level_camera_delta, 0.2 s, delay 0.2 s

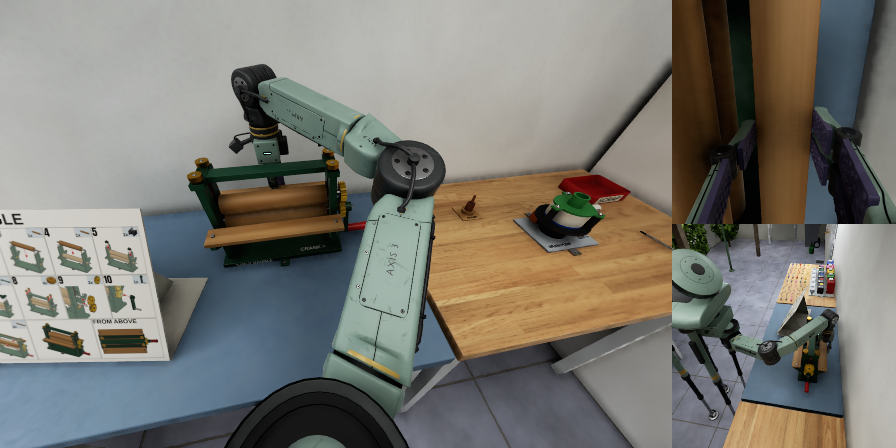R -163 365 538, 0 100 0, -19 0 98, 49. Base. Camera 514, 0 68 73, 100 0 0

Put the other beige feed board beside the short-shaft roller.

R500505500500500501510 B500500500
